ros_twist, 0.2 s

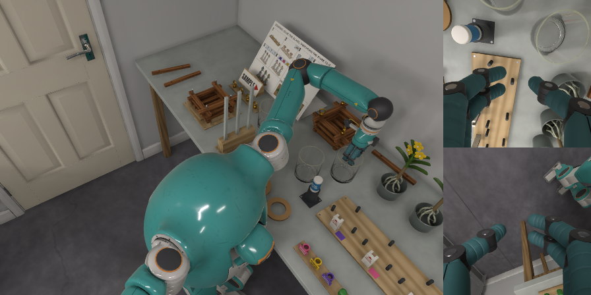R 305 -313 206, -1 -1 -100, -70 71 0, 25, tips 0 -22 146, 12 21 147, -12 20 146. L 244 475 236, -1 0 -100, 25 97 -1, 26, tips 0 22 146, 12 -21 147, -12 -22 147. Base. Camera 318 -386 1178, -38 50 -78, 79 62 1

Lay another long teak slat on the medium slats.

right_twist: {linear: {x: 0.000, y: 0.000, z: 0.000}, angular: {x: 0.00, y: 0.00, z: 0.00}}
right_gripper: {position: 0.025}
right_thumb: {thumb_x: 0.000, thumb_y: 0.000, thumb_z: 0.000}
right_index: {index_x: 0.000, index_y: 0.000, index_z: 0.000}
right_middle: {middle_x: 0.000, middle_y: 0.000, middle_z: 0.000}
left_twist: {linear: {x: 0.032, y: 0.249, z: -0.068}, angular: {x: 0.01, y: -0.02, z: 0.08}}
left_gripper: {position: 0.027}
left_thumb: {thumb_x: 0.000, thumb_y: 0.000, thumb_z: 0.000}
left_index: {index_x: 0.000, index_y: 0.000, index_z: 0.000}
left_middle: {middle_x: 0.000, middle_y: 0.000, middle_z: 0.000}
cmd_vel: {linear: {x: 0.000, y: 0.000}, angular: {z: 0.00}}
